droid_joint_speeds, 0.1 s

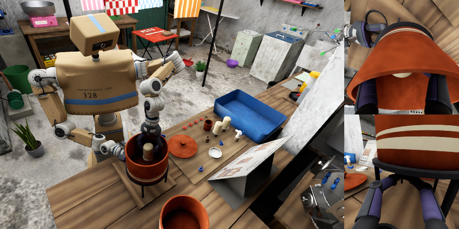R joints 29 -5 -67 67 20 5 113, 485 158 105, 68 72 12, 72 -69 2, 0, tips 0 -6 145, 0 7 146. L joints 127 18 -122 84 -59 28 35, 501 173 212, 20 -14 -97, 57 82 0, 40, tips 0 28 145, 0 -29 146. Torso joints 460. Base. Camera 1032 44 907, -70 30 -65, 33 94 9

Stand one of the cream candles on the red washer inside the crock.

[0.00, 0.00, 0.00, 0.00, 0.00, 0.00, 0.00, 1.00, 0.000, 0.000, 0.000, 0.000, 0.000, 0.000, 0.00, 0.01, 0.01, 0.03, 0.00, -0.02, 0.02, 0.80, 0.000, 0.000, 0.000, 0.000, 0.000, 0.000, 0.000, 0.000, 0.000, 0.00]
